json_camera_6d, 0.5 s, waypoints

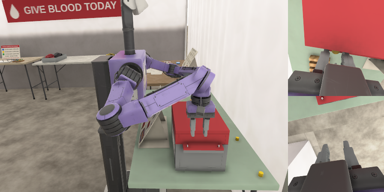R 210 138 746, 5 93 36, 100 -2 -9, 36. L 373 52 1268, 5 93 36, -100 2 10, 31. Base. Camera 724, -5 -93 -36
{"right": {"position": [0.210, 0.138, 0.746], "rotation": [0.079, -0.361, 0.929, 0.995, -0.020, -0.093], "gripper": 0.036}, "left": {"position": [0.373, 0.052, 1.268], "rotation": [-0.082, 0.362, -0.928, -0.995, 0.019, 0.095], "gripper": 0.031}, "base": [0.000, 0.000, 0.000]}

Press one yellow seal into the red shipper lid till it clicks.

{"right": {"position": [0.210, 0.139, 0.746], "rotation": [0.081, -0.363, 0.928, 0.995, -0.020, -0.094], "gripper": 0.036}, "left": {"position": [0.373, 0.048, 1.268], "rotation": [-0.081, 0.363, -0.928, -0.995, 0.019, 0.094], "gripper": 0.000}, "base": [0.000, 0.000, 0.000]}
